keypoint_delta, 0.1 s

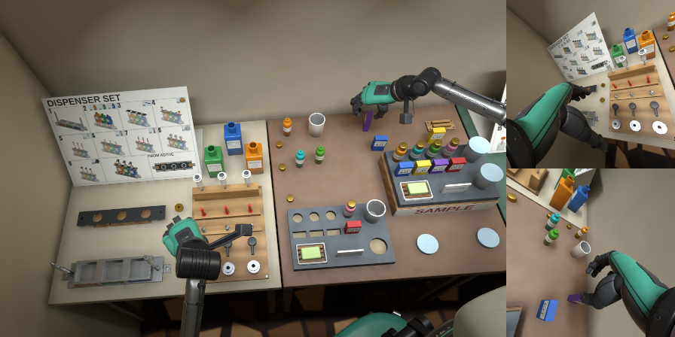R 295 914 708, 4 99 16, -93 -2 36, 39, tips 15 20 125, 24 73 125, 7 74 125, -10 41 66, -21 39 60. L -174 815 271, -1 100 0, 53 1 -85, 96, tips 15 12 123, 21 -106 124, 4 -106 125, -13 -107 122, -28 -104 102. Base. Camera 1056, -5 87 50, 100 6 0

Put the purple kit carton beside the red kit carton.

R518525534508497513496499502t500500500i500500500m500500500r500500500l500500500 L500500500
